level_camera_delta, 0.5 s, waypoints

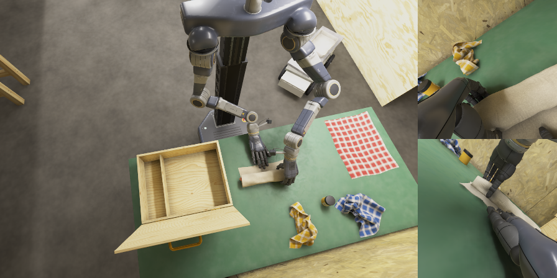R 285 1256 425, 6 94 -33, 25 -34 -91, 31, tips 55 104 74, 27 145 96, 4 154 101, -17 145 97, -40 123 85. L 381 1190 286, -13 99 -3, -23 0 97, 60, tips 15 -8 125, 21 -84 126, 4 -83 125, -12 -83 122, -27 -83 111. Base. Camera 2060, 0 92 39, 100 0 0

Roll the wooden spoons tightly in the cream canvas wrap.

R499505502503500501485t501500500i500501497m501490511r500500501l500500500 L501501496499500500487t500494500i500507500m500506500r500506500l499492498
